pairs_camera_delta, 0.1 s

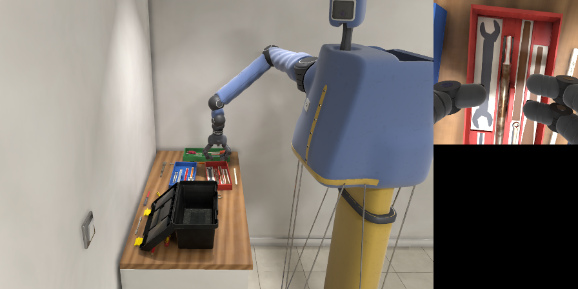R -2 85 2241, -4 84 54, 99 -3 12, 38, tips 0 -31 159, 15 30 160, -15 30 160. Base. Camera 1061, 1 -92 -39

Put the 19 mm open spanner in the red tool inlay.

position x=-8 y=+11 z=-28 rotation rx=-0.9 ry=-9.6 rz=-4.3 grip=-9 thumb thumb_x=+0 thumb_y=+5 thumb_z=+0 index index_x=+0 index_y=-4 index_z=+0 middle middle_x=+0 middle_y=-4 middle_z=+0 | base forward=+0 left=+0 turn_left=+0.0
